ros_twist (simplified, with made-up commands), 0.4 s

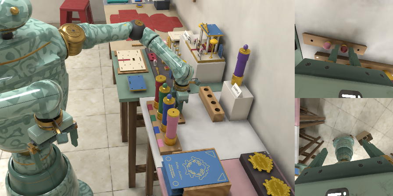R 435 -96 284, 0 0 -100, 0 -100 0, 110. L 404 567 36, 0 -1 -100, 78 -63 0, 32. Base. Camera 990 -368 941, -51 60 -61, 75 66 4

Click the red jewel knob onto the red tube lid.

right_twist: {linear: {x: 0.000, y: 0.000, z: 0.000}, angular: {x: 0.00, y: 0.00, z: 0.00}}
right_gripper: {position: 0.110}
left_twist: {linear: {x: -0.001, y: -0.001, z: -0.009}, angular: {x: 0.00, y: 0.00, z: 0.00}}
left_gripper: {position: 0.032}
cmd_vel: {linear: {x: 0.000, y: 0.000}, angular: {z: 0.000}}
